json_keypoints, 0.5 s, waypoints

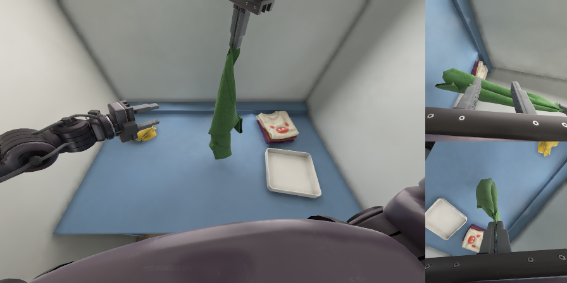R 527 -132 552, 13 7 -99, 82 55 15, 2. L 513 127 358, 57 -76 -30, 18 -24 95, 49. Base. Camera 128 -10 689, 59 -10 -80, -16 -99 0
{"right": {"points": [511.7, -139.9, 670.5, 518.1, -138.0, 550.2, 536.5, -125.7, 553.5]}, "left": {"points": [444.3, 218.7, 394.1, 519.3, 118.9, 390.6, 506.5, 135.7, 324.6]}, "base": [0.0, 0.0, 0.000]}

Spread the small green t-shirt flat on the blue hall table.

{"right": {"points": [511.7, -136.8, 670.9, 520.1, -138.6, 550.6, 534.2, -120.5, 553.6]}, "left": {"points": [443.6, 216.6, 369.0, 515.5, 114.5, 369.7, 504.4, 129.8, 303.0]}}
